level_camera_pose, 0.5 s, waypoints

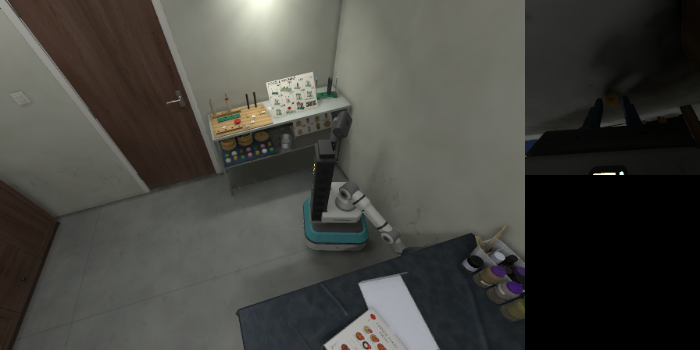R 844 1989 409, -16 70 -70, 95 -8 -29, 34. Base. Camera 2014, -8 74 67, 99 11 0
R711997352484570430595492471034 B500500500

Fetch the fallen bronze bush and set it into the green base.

R711999352
